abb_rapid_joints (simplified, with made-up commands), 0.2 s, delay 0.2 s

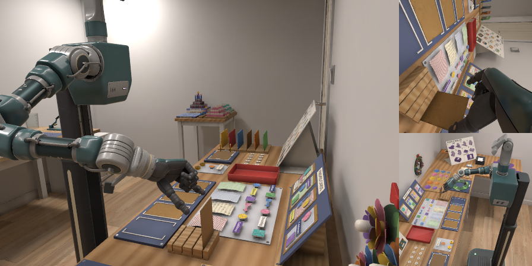R joints -8 62 -6 102 103 -36 -115, 512 -311 112, 75 -3 -66, 5 100 1, 63, tips 15 -6 124, 15 100 125, 7 43 74, -10 40 66, -22 40 59. Torso joints 776. Base. Camera 740 -919 420, -31 93 -21, 95 31 -4
MoveAbsJ [-7.5,61.8,-6.4,102.0,102.8,-36.2,-115.4], v10, fine, tool0;
g_MoveTo 63.0;
Set_thumb [14.9,-6.1,124.2];
Set_index [14.9,100.2,125.1];
Set_middle [6.6,43.4,74.0];
Set_ring [-10.2,40.5,66.2];
Set_little [-21.9,39.6,58.9];
Set_torso [775.7];
Set_base [0.0,0.0,0.0];

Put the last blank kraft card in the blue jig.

MoveAbsJ [-7.8,59.5,-4.1,99.6,105.1,-36.9,-121.9], v50, fine, tool0;
g_MoveTo 62.8;
Set_middle [6.6,43.4,74.1];
Set_ring [-10.3,40.5,65.5];
Set_little [-21.6,39.6,59.1];
Set_base [-0.1,0.0,0.0];
